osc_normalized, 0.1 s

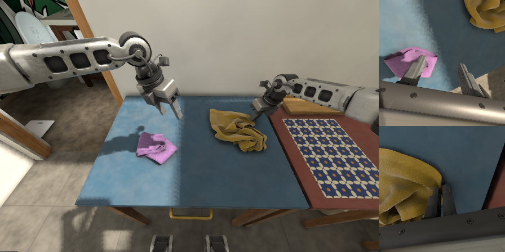R 575 -299 135, 13 15 -98, 34 -94 -10, 6. L 454 62 289, 0 -28 -96, -53 -81 24, 61. Base. Head 0 50. Camera 117 0 622, 64 0 -77, 0 -100 0

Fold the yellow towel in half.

[-0.045, 0.064, 0.115, -0.001, -0.012, -0.043, 0.87, 0.007, -0.022, -0.012, -0.103, -0.045, -0.118, -0.11, 0.000, 0.000, 0.000, 0.000, 0.000]
